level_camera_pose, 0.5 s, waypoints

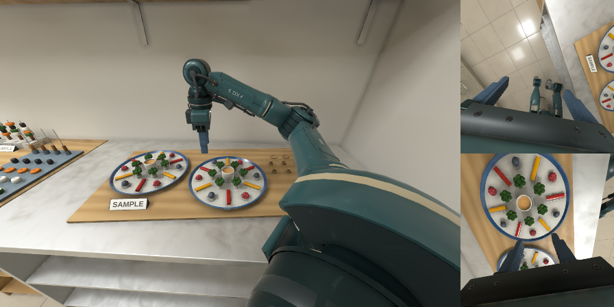R -82 238 443, 1 100 -1, 7 -1 -100, 56. L -506 56 55, 0 100 0, 66 0 75, 110. Base. Head -49 32. Camera 425, 0 52 85, 100 0 0
R479559361501600499507499400056 L373514264500600500566500575110 B500500500 E500500

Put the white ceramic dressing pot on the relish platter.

done
